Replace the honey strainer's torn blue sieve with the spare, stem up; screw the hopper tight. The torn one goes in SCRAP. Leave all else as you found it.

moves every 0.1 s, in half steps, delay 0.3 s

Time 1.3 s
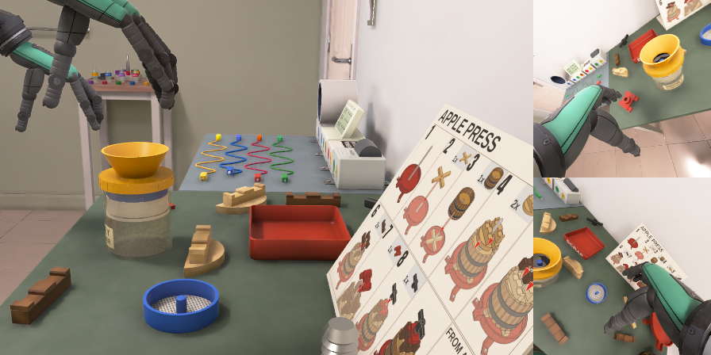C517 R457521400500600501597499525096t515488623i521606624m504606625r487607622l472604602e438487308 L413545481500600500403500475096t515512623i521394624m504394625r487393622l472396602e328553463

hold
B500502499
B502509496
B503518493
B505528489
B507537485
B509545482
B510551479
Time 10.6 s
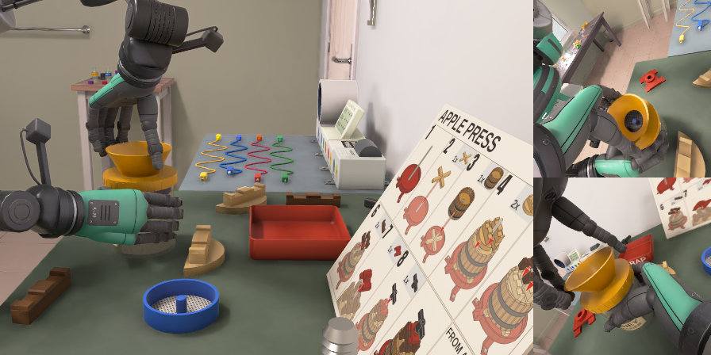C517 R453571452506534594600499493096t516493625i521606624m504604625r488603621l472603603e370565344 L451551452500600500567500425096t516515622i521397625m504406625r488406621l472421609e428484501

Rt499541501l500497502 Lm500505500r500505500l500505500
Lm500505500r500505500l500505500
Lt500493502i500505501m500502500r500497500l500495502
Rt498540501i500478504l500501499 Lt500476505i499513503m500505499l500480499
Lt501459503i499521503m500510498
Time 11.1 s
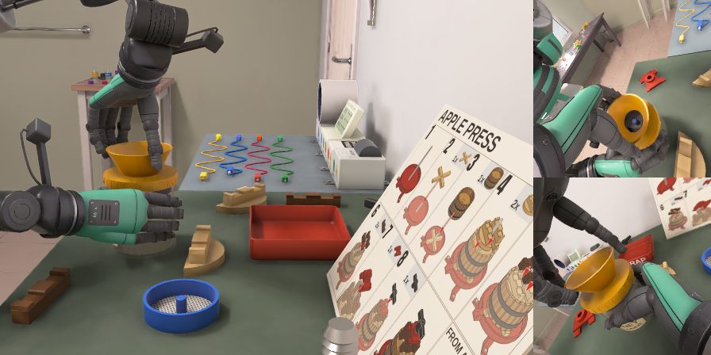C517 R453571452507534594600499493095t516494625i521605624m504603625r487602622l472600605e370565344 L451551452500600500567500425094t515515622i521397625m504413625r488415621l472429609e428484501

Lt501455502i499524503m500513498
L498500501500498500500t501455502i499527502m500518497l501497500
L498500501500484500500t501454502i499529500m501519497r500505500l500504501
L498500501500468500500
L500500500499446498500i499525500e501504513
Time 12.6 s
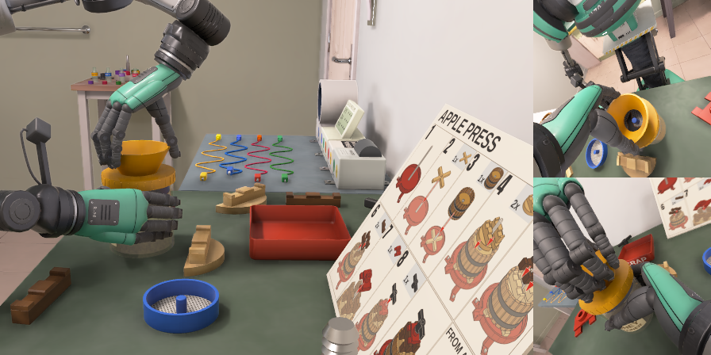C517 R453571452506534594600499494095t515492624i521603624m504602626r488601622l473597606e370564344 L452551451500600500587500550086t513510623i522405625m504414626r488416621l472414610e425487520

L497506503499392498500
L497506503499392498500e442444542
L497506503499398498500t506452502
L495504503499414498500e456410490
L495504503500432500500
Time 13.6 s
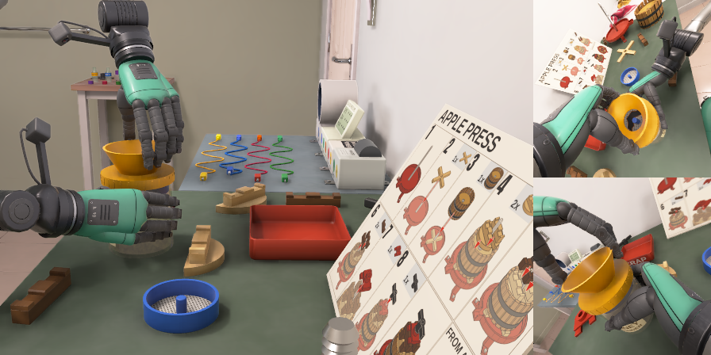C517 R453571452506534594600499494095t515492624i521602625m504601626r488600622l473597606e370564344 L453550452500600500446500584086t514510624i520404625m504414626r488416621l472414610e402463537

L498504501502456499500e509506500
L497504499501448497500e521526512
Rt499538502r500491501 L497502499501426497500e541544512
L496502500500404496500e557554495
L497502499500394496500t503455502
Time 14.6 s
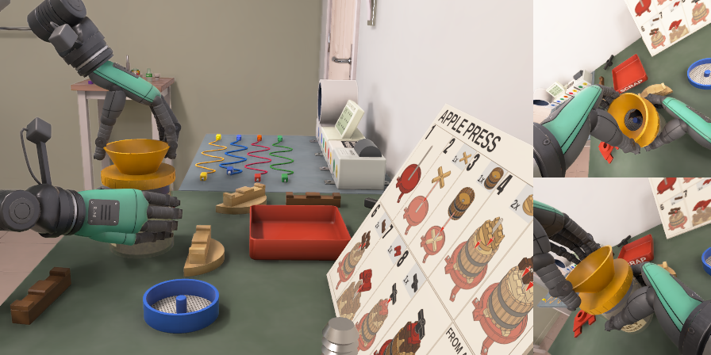C517 R453571452506534594600499493095t515492624i521602625m504601626r487600622l473598606e370565344 L452550454499600499404498471085t516510624i520404625m503414626r488416621l472414610e410462523

L499500498503392497500
L499498498503394497500e522524439
L501498497504396498500
L499498498504400498500e497494437
L500496500504416498500e470460421
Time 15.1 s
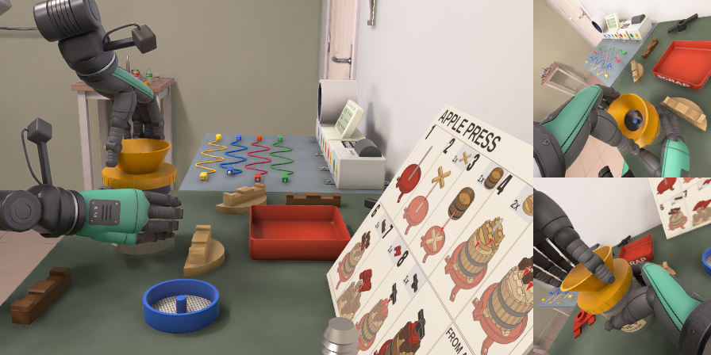C517 R453571452506534594600499493095t515492624i521602625m504601626r487600622l473598606e371565344 L451550453500600498468498405085t515510624i521404625m503414626r488416621l472414610e419466504

L503492501502438499500e456448419
L503488501502466499500e468468451
L502488504e485486483
L502492504500498500500t501456502m502519496
hold
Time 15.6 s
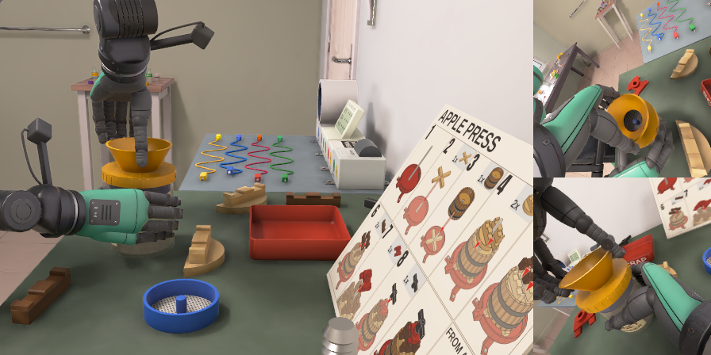C517 R453571452506534594600499494095t515492624i521602625m504601626r487600622l473598606e370565344 L450550452500600499538499408085t515509624i521404625m503414626r488416621l472414610e416462487

hold
hold
hold
Rt499527504i500486503m500489501r500493501 L500486500
Rt500508502i500496501m500497500r500498500l500501500 L502470504e497494512
Rt500500501i500501500m500501500r500501500 L507454519e499492536
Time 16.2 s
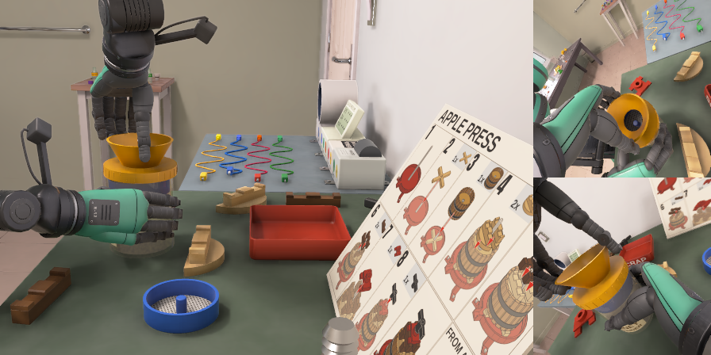C517 R453571452506534594600499494095t515492624i521602625m504601626r487600622l473598605e370565344 L451548452500600499540499409085t515509624i521404625m504413626r488416621l472414610e415460485

Rt500501500i500501500m500501500r500502500 L515452542e499490549
Rt499500500i500501500m500502500r500502500l500502499 L526466565
R500498500498500501500t499499500i500501500m500502500r500502500 L531486582e503502565
R500484496488500503500t499495498i500505498m500506498r500506499l500506497e505500502 L535498590t501457502i499524501e509514573
R502468490477500502500t499490494i499510494m500512494r500512495l500508495e514498502 L537500593501500502500
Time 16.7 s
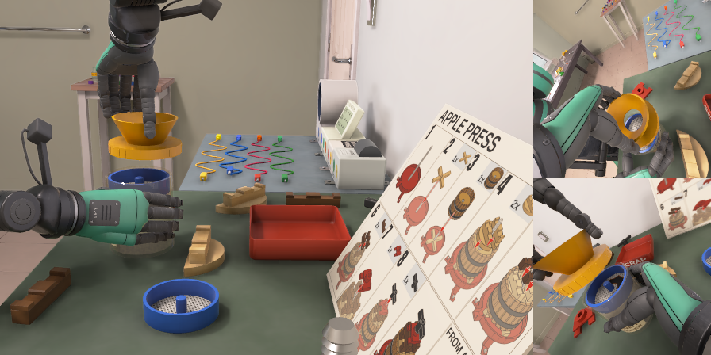C517 R453571452506534594600499494096t516489623i521605624m504603626r488602622l473599605e370565344 L453540458500600499540499408085t515509624i521404625m504413626r488416621l472414610e414458492

R501446484466500503500t500486492i499512493m500513493r500511495l500512492e537488498 L537500593
R500436480455500503500t499492495i500507495m500508495r500509495e567474493 L534500592
R500428476449500504500t499497498r500505497l499507495e593460492 L533498590
R501428478446500503500t500501500 L535498590
R502434479451500503500t501502500 L536498591
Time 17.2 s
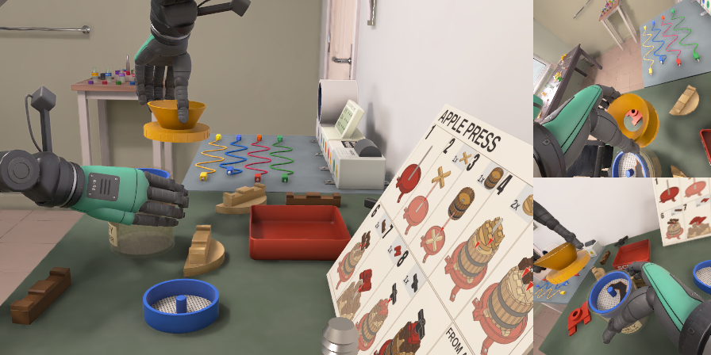C517 R453564449506551586600500493096t515476617i521617618m504616620r487614618l473610598e374564344 L462539481500600499540499408085t515509624i522405625m504413626r488416621l472414610e414460508

R501444484460498503500 L534500588e499524551
R499468489475498503500 L528500575e501526546
R498488496 L522500558e502526537
L512498532
Ri500500501 L505498511t501458502i498525501
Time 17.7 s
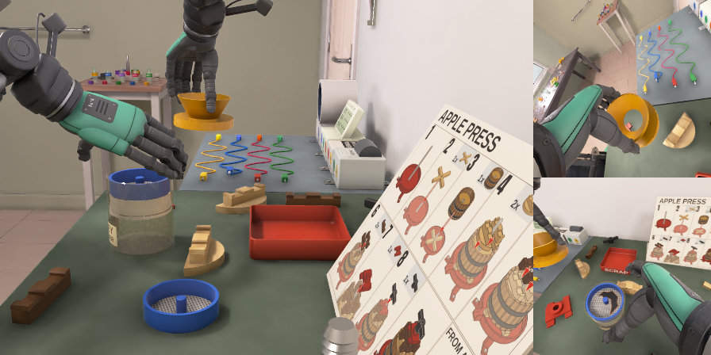C517 R453549443504581559600500493096t515477617i521617617m504617619r487618615l472614595e397554346 L471539504500600499540499408085t515509624i522405625m504413626r488416621l472414610e413463520

hold
hold
Ri500499500
hold
hold
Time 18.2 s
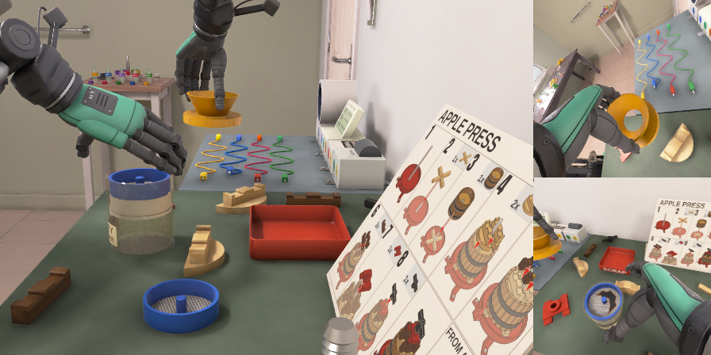C517 R453549443503582557600500494096t515477617i521618618m504617619r487618615l472614595e399553347 L474539510500600500540499408085t515509624i521405625m504413626r488416621l472414610e413467525

L499498498
hold
hold
Lt500459502i499525501
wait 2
Rt500502502i501497502m500498501r500492502l500499501
Rt502506504i502493505m501495504r500464502l501478511
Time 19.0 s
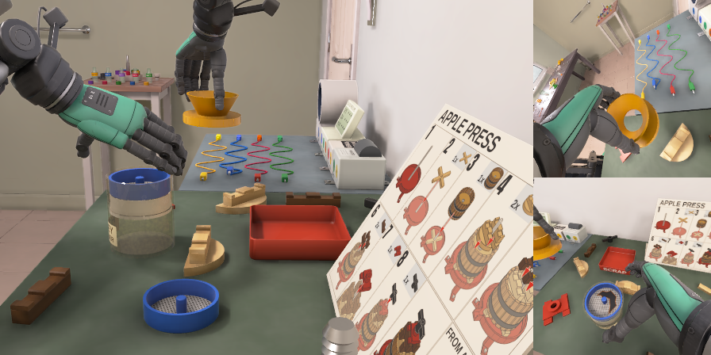C517 R453549443503582557600500494096t515477617i521617618m504617619r487618615l472614595e399553347 L474539510500600500540500408085t515510624i521405625m504414626r488416621l472414610e413466525

Rt502509505i502489506m502491505r501429477l505443506
Rt501509504i502492504m502491505r502437456l507430478
Rt498506503r501464453l505452456
Ri500499501l502482462
Rr501499493l500499483
Rr500500498l501500495
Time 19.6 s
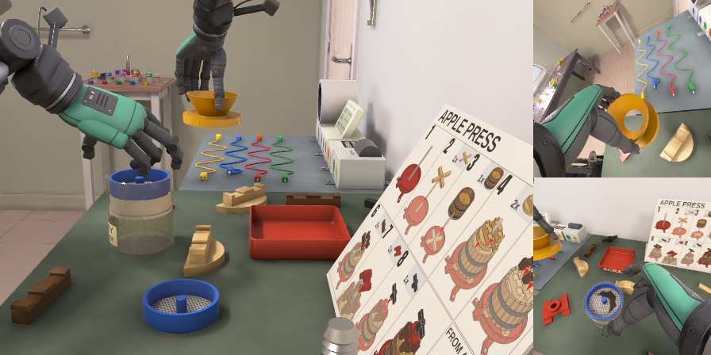C517 R453549443503582557600500494096t517485622i523607623m506609624r489548595l476556600e399553347 L474539510500600500540500408085t514510624i521405625m504414626r488416621l472414610e413466525

R500500504495498498500t500504501i500491501m500495500r500500497l501500497
R501502513482492495500t500510501i500488501m500489500r500500497
R501504522472488493500t500510501i500488500m500487500
R499506527466486494500t500512500i500488500m500487500
R500506529464484493500t500512500i500487500m500488500
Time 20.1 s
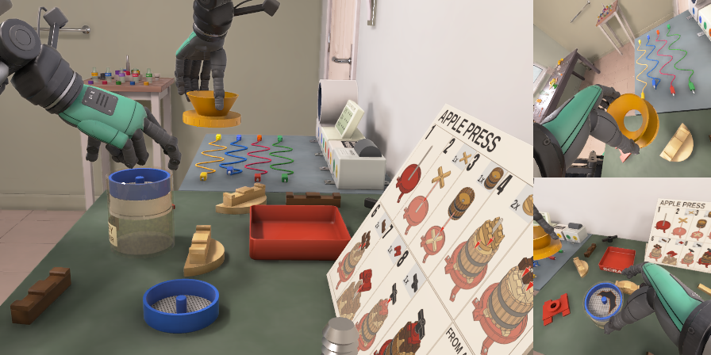C517 R453549443503583556600500494096t515489623i523603625m506605625r490540568l479539561e400552347 L474539510500600500540500408085t514510624i521405625m504414626r488416621l472414610e413467525

R500504529464484493500t500512500i500487500m500488500e551464538
R500506529465484492500t500513500i500488500m500488500e554446530
R500506529465484492500t500511500i500488500m500488500e556430525
R499508527465484492500t500510500i500488500m500488500e552428527 L497500499
R500506524468486493500t500510500i500495500m500488500e545434530
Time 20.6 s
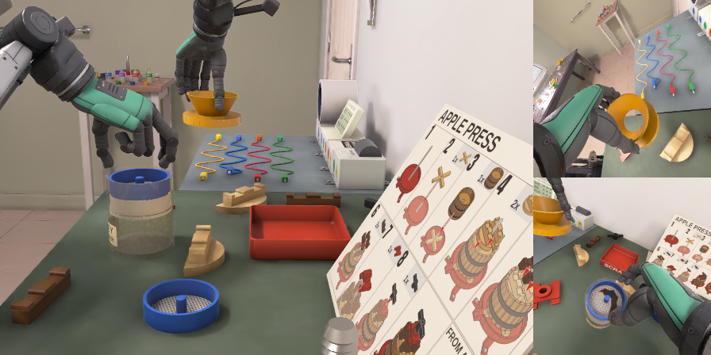C517 R453551449504595531599494508061t515508624i523582625m506585625r490540566l479539560e412546356 L474539510500600500540500408085t514510624i521405625m504414626r488416621l472414610e413466525

R499506518476488496500t500510500i500495500m500495500e531450525
R498502510488494497500t500508500i500497500m500495500
Rt501506499i500494499m500496499r500500499l500500499
R498498501500500500500t501500500i500499500m500499500l500501500
R500498500t500506498i500497499m500498499l500500499
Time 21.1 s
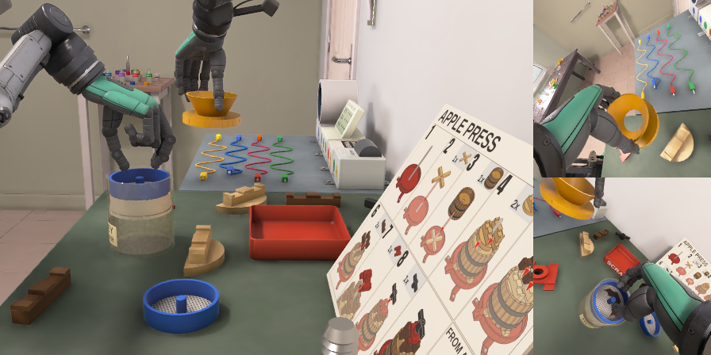C517 R454554454508600503597491523028t515524624i523568625m506567625r490540566l479539560e424530363 L474539510500600500540500408085t514510624i521405625m504414626r488416621l472414610e413466525

Rt501517495i499493498m500493497r500501498l500500498
R499504498t500501500i500500501m501500500r500501500l500499500 Lt502459503i499526501
R499514498t499494502i501504501m500503502r500500501l500500501
R499524498t499490503i501505501m500504502
R499528498
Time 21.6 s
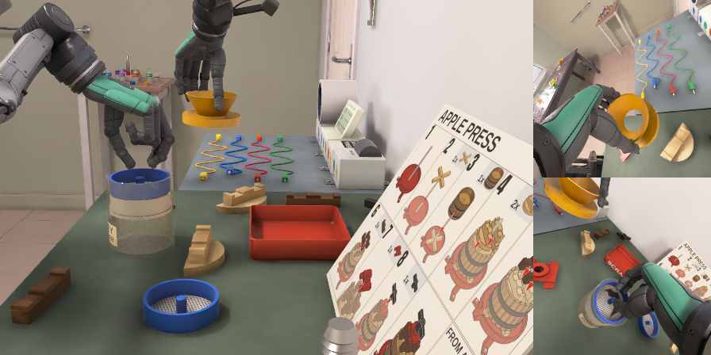C517 R453553455509600502597491523012t516535622i523561624m506562624r490540565l479539558e424529364 L474539510500600500540500408085t514510624i521405625m504414626r488416621l472414610e413466525

R497524499
R500518500
R500512500
hold
hold
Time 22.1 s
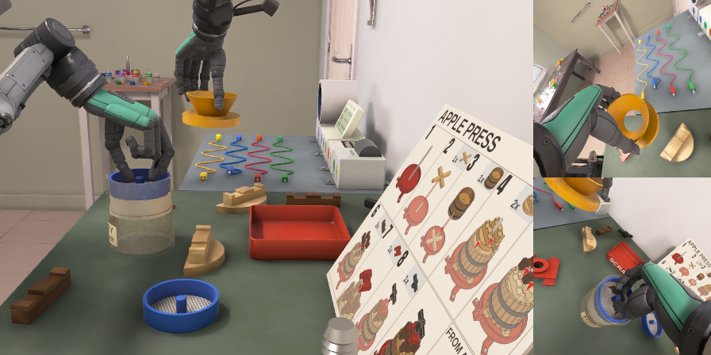C517 R453559454509600502597491523020t515529624i524565625m506564625r490540566l478539559e423531363 L474539510500600500540500408086t515510623i521405625m504414626r488416621l472414610e413466525

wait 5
Rt500505500i500496500m500496500
Rt500506500
Ri500495500m500495500
Rt500500499i500495500m500495500
R499500498t500499500i500495500m500495500
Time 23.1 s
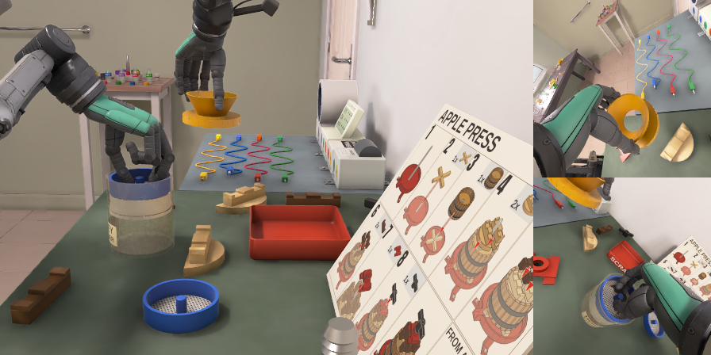C517 R453561454509600502597491523019t515530624i524564625m506564625r490540566l478539559e423532363 L474539510500600500540500408086t515510623i521405625m504414626r488416621l472414610e413466525

Ri500495500m500495500
Ri500495500m500495500
Ri500495500m500495500
Rt500505499i499499499m500499499
Rt501511497i499498498m500498498r500500498l501500499
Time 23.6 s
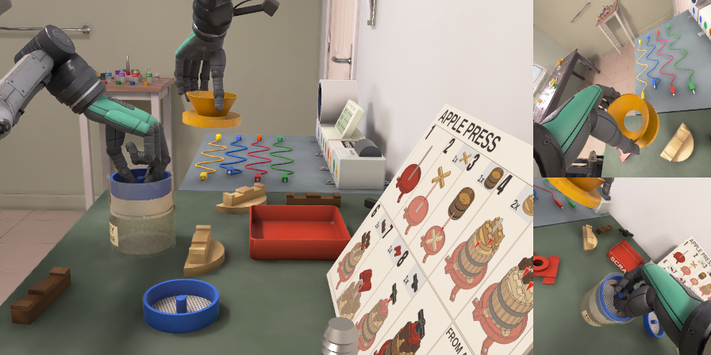C517 R453561454509600502597491523009t515532624i524556625m506556625r490540566l478539559e423532362 L474539510500600500540500408086t515510623i521405625m504414626r488416621l472414610e413466525

Rt502517495i498496498m499496497r500500497l501500497
Rt502516495i498493498m499494497
R498494501i498491497m499492496r500500497l501500497
R498484501t501512496i498492497m500493497r500500497
R500470500t501511496i499493497m500494497l500500498
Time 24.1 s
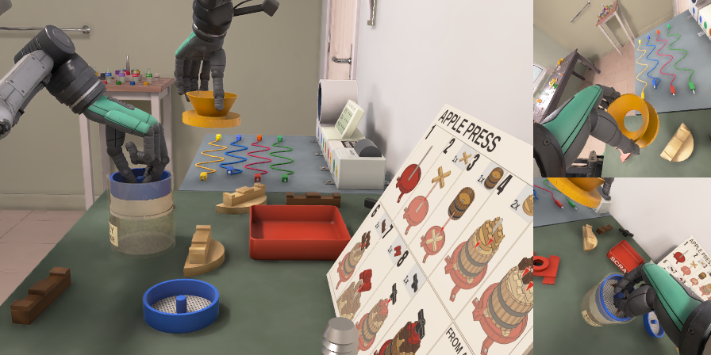C517 R453561454509600502597491523005t515535624i524555625m506554625r490540564l479539558e423532362 L474539510500600500540500408086t515510623i521405625m504414626r488416621l472414610e413466525

R500460500t501511497m500495498r500500497l500500498e512468501
R506456499l500500498e513456500
R519454502
R542460505r500501498l500501498
R575478509
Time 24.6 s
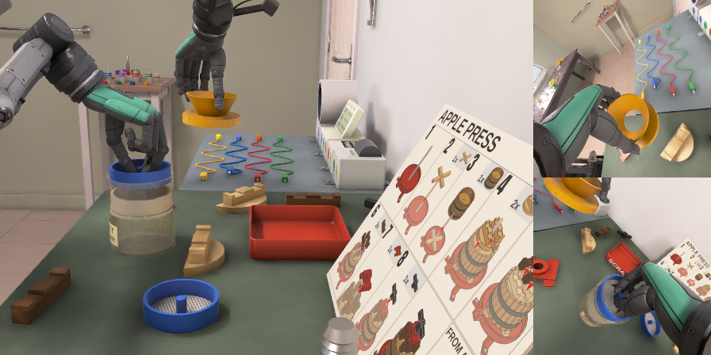C517 R453556454509600502597491523004t515535624i524554625m506554625r490540560l479539554e424529363 L474539510500600500540500408086t515510623i521405625m504414626r488416621l472414610e413466525

R601496513
R612508514t500512496m500494497r500501499l500501499
R611520512t501514495
R607536512t501516494i498493497m500493496r499501499l500501499e507510534
R603548512t501516494i497492497m499492496r499501499e506516541
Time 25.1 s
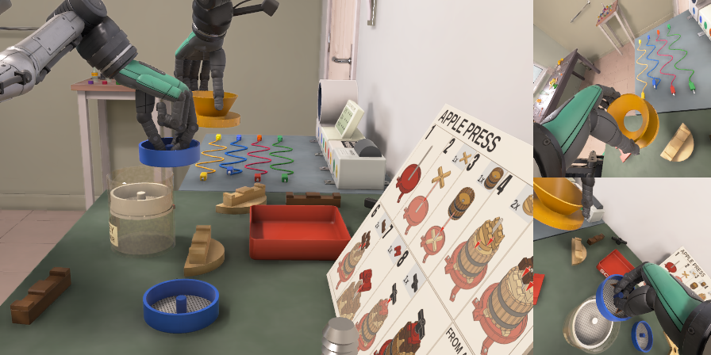C517 R467548456508600502597492523004t515535624i524553625m506554625r490541558l479540552e427521366 L474539510500600500540500408086t515510623i521405625m504414626r488416621l472414610e413466525

R598556512
R598556512r500502499
R598558512
R591556511
R572548508
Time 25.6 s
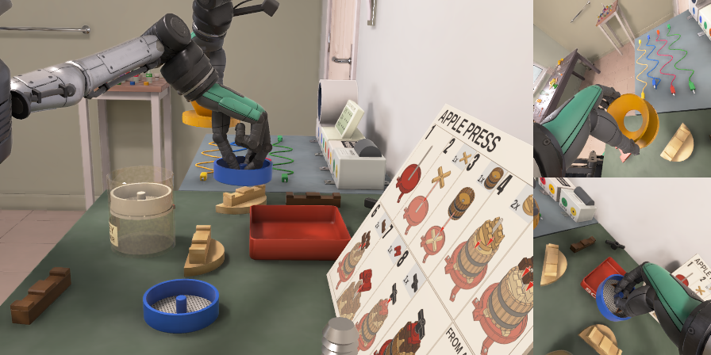C517 R495557459508600502597492523003t515535624i523554625m505554625r490542556l478542551e429522376 L474539510500600500540500408086t515510623i521405625m504414626r488416621l472414610e413466525

R547536507
R521518503
R504506500500500500500
R499500498500500500500t500513496m501493497
Rt499510497i499493497m501495497
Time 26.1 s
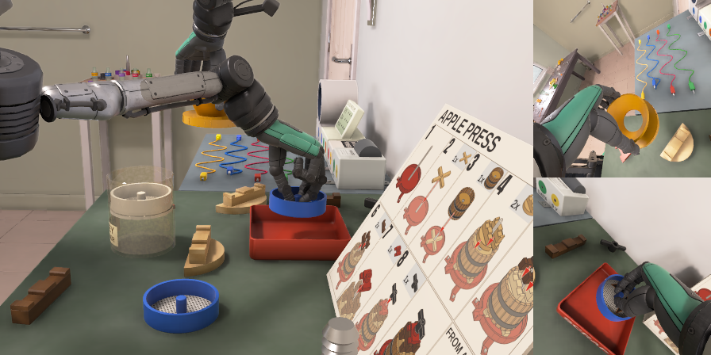C517 R515570462508600502597492523003t515536624i523554625m505553625r490543556l478542551e429523391 L474539510500600500540500408086t515510623i521405625m504414626r488416621l472414610e413466525

R500506500
R499526503
R499542503i499495498
R499548503
R500542500t501512496i499494498
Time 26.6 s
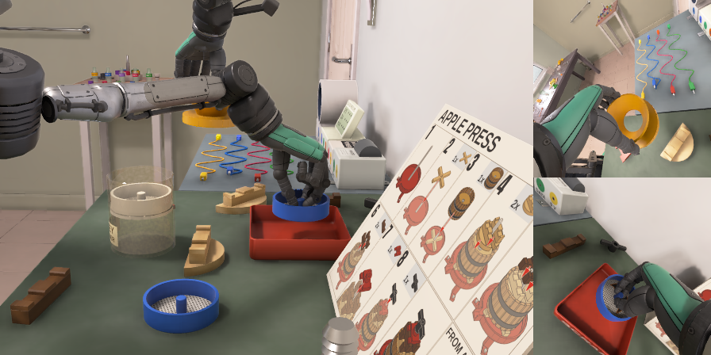C517 R516571462508600502597492523004t514534624i524554625m507554625r490543556l478542551e429523392 L474539510500600500540500408086t515510623i521405625m504414626r488416621l472414610e413466525

R498530501m499493497
R500518500t501513496i498494498
R498512501
Rt501513496
R499506498t501515495i498493497m500492496
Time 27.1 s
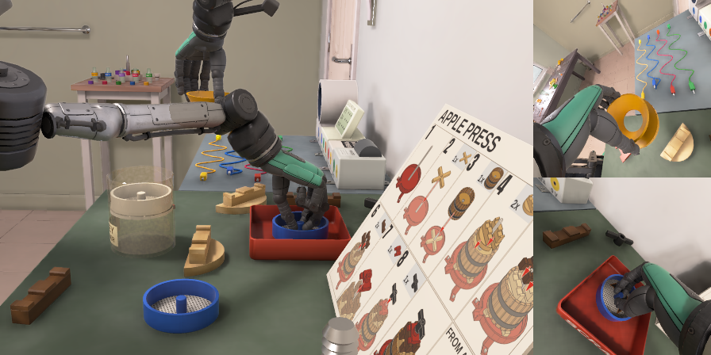C517 R516581462508600502597492523004t514535624i524553625m506554625r490543556l478542551e428527394 L474539510500600500540500408086t515510623i521405625m504414626r488416621l472414610e413466525

Rt502516495i498492497
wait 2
Rt501510497i499495498m499495498
R500504500t500502500i500499500m500499500
Rt500499500i500501500m500501500
R499500498t500499500i500502500m500502500
R499490498t500498500i500502500m500502500
R498476496t500498500i500503500m500503500
R492456488t500494500i500509500m500509500r500498502l500499502
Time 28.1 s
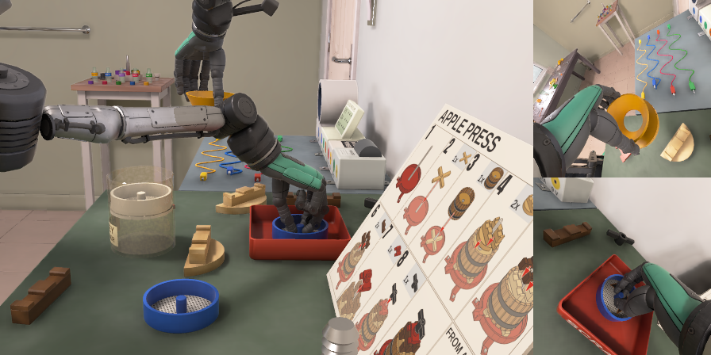C517 R516582462509600502597491523006t514534625i524554625m506555625r490543556l478542551e428527395 L473539510500600500540500408086t515510623i521405625m504414626r488416621l472414610e413466525

R481448473t501495500r500499504l500499503e504494447
R465460448t501498500r500498507l501498506e499506417
R452484425l500500504 Lt503458503i498525501m501518497
R444496413r500500504l500500502
R442500412r500500502l500500502
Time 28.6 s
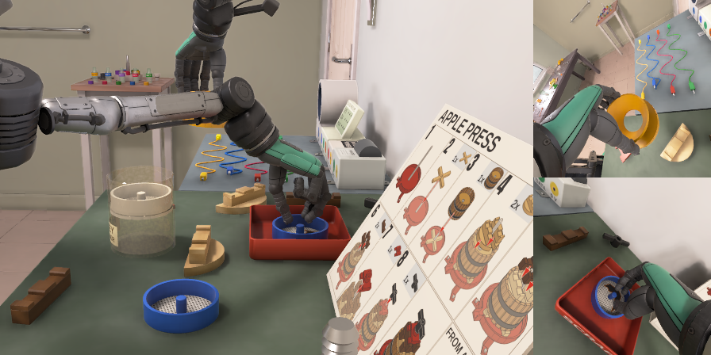C517 R514575460509600502597491523020t514528625i524563625m506563625r490542558l478541552e429526389 L474539510500600500540499408086t515510623i521405625m504414626r488416621l472414610e413466525

R442500412r500500502
R442500412
R442500412r500499501l501500501
R442500412r500499501l501500501
R442500412
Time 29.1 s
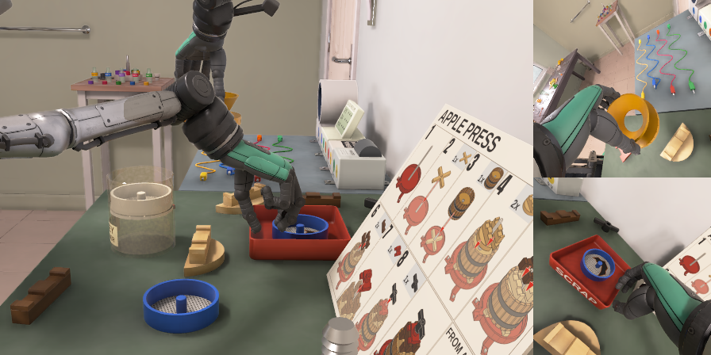C517 R501573439509600502597491523021t515528625i524565625m506565625r490541564l478540558e423528361 L474539510500600500540499408086t516510624i520405625m504414626r488416621l472414610e413466525

R443500414l500499501
R443500414 Lt500458503i499526501
R443504416
R456512432
R467522453
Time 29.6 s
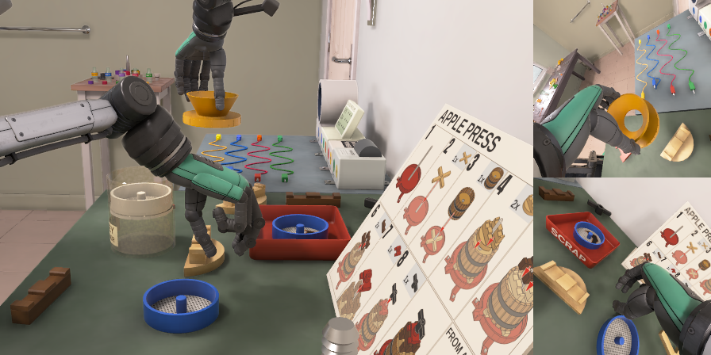C517 R486572417509600502597491523021t515528625i524565625m506565625r490540566l479539559e410527338 L474539510500600500540499408086t516510624i520405625m504414626r488416621l472414610e413466525

R485518476
hold
hold
hold
R498510501
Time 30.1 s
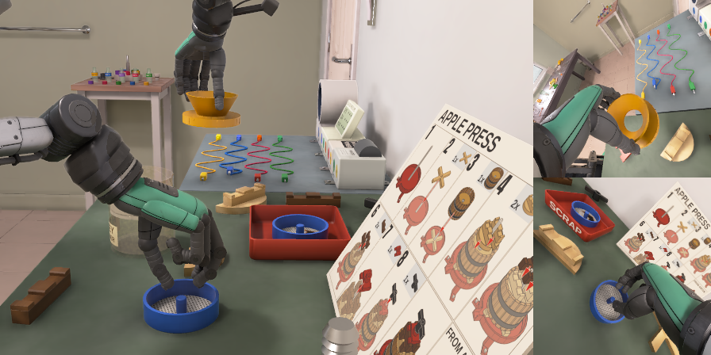C517 R476576402508600502597491523021t515528625i524565625m506565625r490540566l478539559e397524326 L473539510500600500540500408086t515511623i521405625m504414626r488416621l472414610e413466525

R498520501 Lt499458503i500526501
R499528503
R499526503
R499520503
R500514500
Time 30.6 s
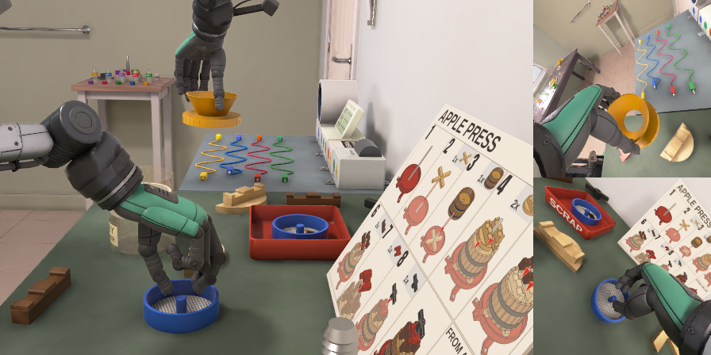C517 R476578402508600502597492523021t515528625i524565625m506565625r490540566l478539559e397525327 L474539510500600500540500408086t515510623i521405625m504414626r488416621l472414610e413466525

hold
Lt503458503i498525501
hold
hold
Rt500506500i499495500m500495500
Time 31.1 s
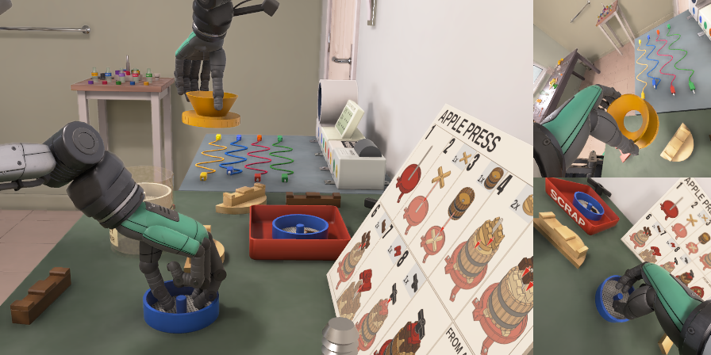C517 R476583402508600502597492523021t515528625i524565625m506565625r490540566l478539559e397527327 L474539510500600500540500408086t513510623i522405625m504414626r488416621l472414610e413466525

hold
Rt500505500i500494500m500495500
Rt500505500i500494500m500495500
Rt500505500i500494500m500495500
Rt500505500i500494500m500495500
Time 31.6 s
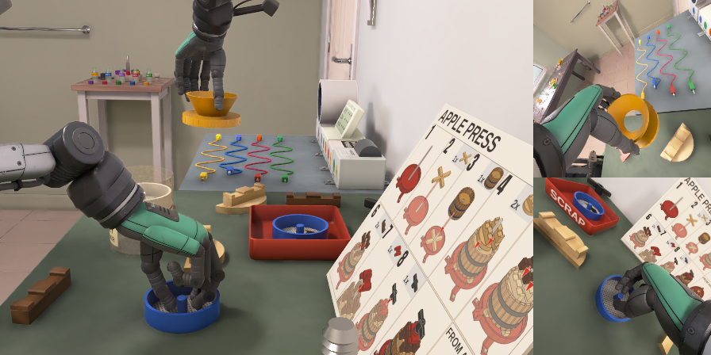C517 R476583402508600502597492523014t515532625i524561626m506561625r490540566l478539559e397527327 L474539510500600500540500408086t514510623i522405625m504414626r488416621l472414610e413466525

Rt500504498i499497499m500499499
Rt501511496i499495498m500496498r500501498l501501498 Lt504458503
Rt502518493i498493496m499493496r500500497
Rt502518493i498492496m499492496r500500497l501501497
R500492500t502518494i498491497m499491496r500500497
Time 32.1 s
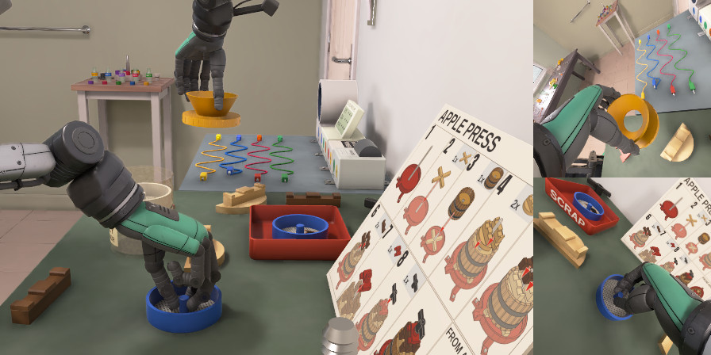C517 R476583402508600502597492523006t515535625i524555626m506557626r490540566l478539559e397527327 L474539510500600500540500408086t514510623i522405625m504414626r488416621l472414610e413466525

R500478500t502517494i498491497m500492496r500500497l500500498
R498456501r500500497l500500498
R497434503r500500497l500500498
R492422521
R480424547r500501497l500501498
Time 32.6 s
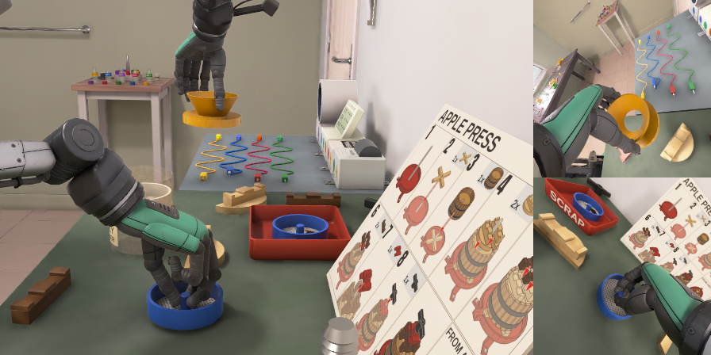C517 R476581402508600502597492523003t515538624i524556626m506556625r490540561l479540556e397526327 L474539510500600500540500408086t516511623i521405625m504414626r488416621l472414610e413466525

R469430572 Lt500458503
R465436582
R464438585r499501499l500501498
R462442586
R460450589
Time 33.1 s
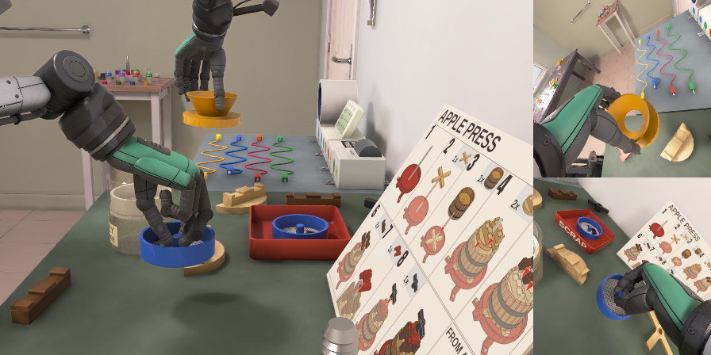C517 R473564411508600502597492523003t515538624i524556626m506556625r490541557l479541553e401522329 L474539510500600500540500408086t516511623i521405625m504414626r488416621l472414610e413466525

R460462594r500502499
R459476596
R458490599
R461496591
R467498572
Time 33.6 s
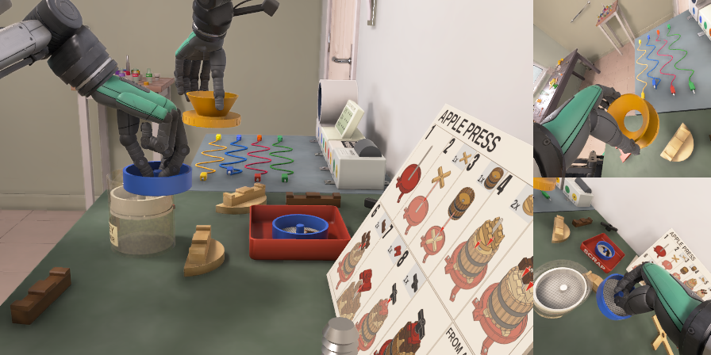C517 R463550433508600502597492523003t515538624i524556626m506556625r490542556l478542551e416521344 L474539510500600500540500408086t515511623i521405625m504414626r488416621l472414610e413466525

R477498546
R490500520
R497500503502500499500
hold
hold
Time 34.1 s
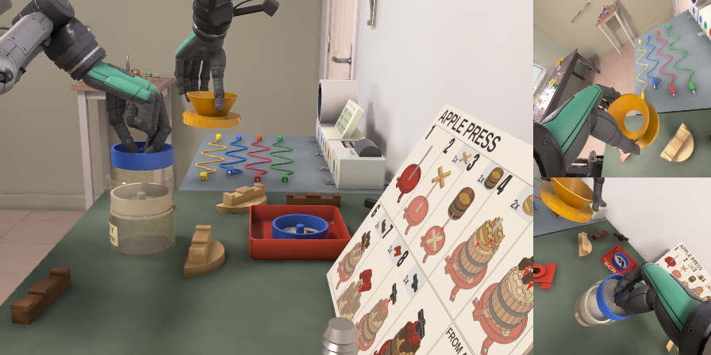C517 R454549454508600501597492523003t515538624i524556626m506556625r490543556l478542551e426521362 L474539510500600500540500408086t515511623i521405625m504414626r488416621l472414610e413466525

R496510502503500501500
R494522501506500504500
R494526501
R497522499503500501500
R498522501
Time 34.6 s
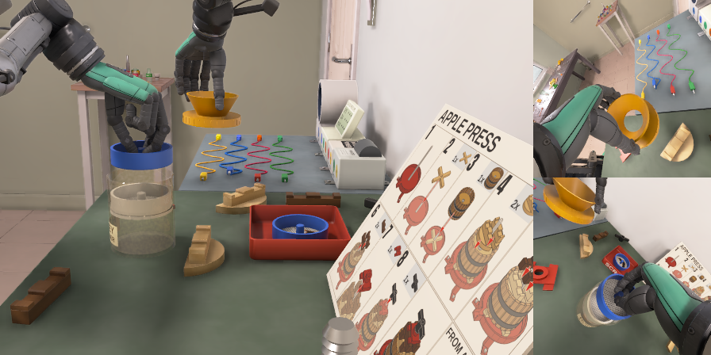C517 R453550454508600503597492523003t515538624i524556626m506556625r490543556l478542551e426522362 L474539510500600500540500408086t515511623i521405625m504414626r488416621l472414610e413466525

R498524501
R500524500e494518496
R500524500
R499520498
R499514498
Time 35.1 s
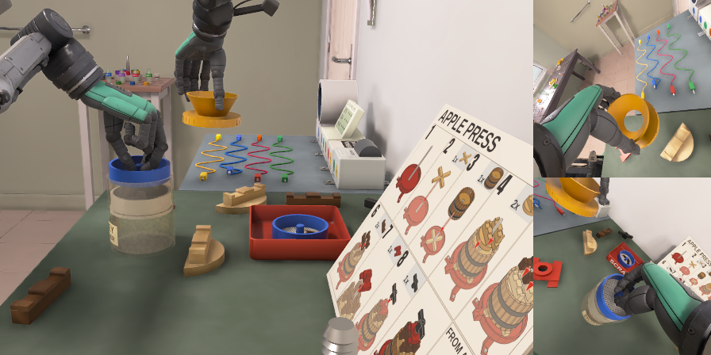C517 R452556455506600505597493523003t515538624i524556626m506557625r490543556l478542551e424525361 L474539510500600500540500408086t515511623i521405625m504414626r488416621l472414610e413466525

hold
hold
hold
R500500500t501508497i499495498m500496498
R500498500t500501500i500499500m500499500
